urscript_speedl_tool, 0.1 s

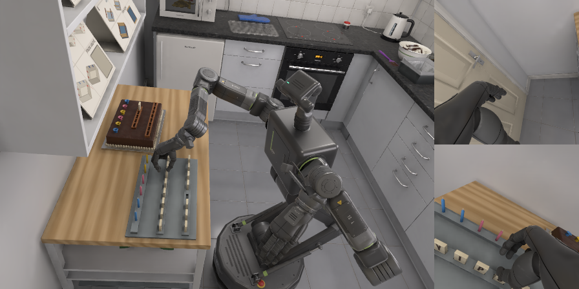R -102 912 905, -4 98 -20, -100 -4 -3, 20, tips 15 29 125, 24 64 126, 7 65 126, -10 40 66, -22 39 60. L 253 742 491, 0 100 1, 75 0 66, 96, tips 15 12 123, 21 -106 124, 4 -106 125, -13 -107 122, -28 -104 102. Base. Camera 999, 8 64 76, 99 -12 0

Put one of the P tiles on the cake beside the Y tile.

speedl(in_tool([0.078, -0.029, 0.046, 0.00, 0.00, 0.00]), a=5) # right
rq_move(201) # right
set_thumb([0.000, 0.000, 0.000]) # right
set_index([0.000, 0.000, 0.000]) # right
set_middle([0.000, 0.000, 0.000]) # right
set_ring([0.000, 0.000, 0.000]) # right
set_little([0.000, 0.000, 0.000]) # right
speedl(in_tool([0.000, 0.000, 0.000, 0.00, 0.00, 0.00]), a=5) # left
rq_move(0) # left
set_thumb([0.000, 0.000, 0.000]) # left
set_index([0.000, 0.000, 0.000]) # left
set_middle([0.000, 0.000, 0.000]) # left
set_ring([0.000, 0.000, 0.000]) # left
set_little([0.000, 0.000, 0.000]) # left
set_base([0.000, 0.000, 0.00])
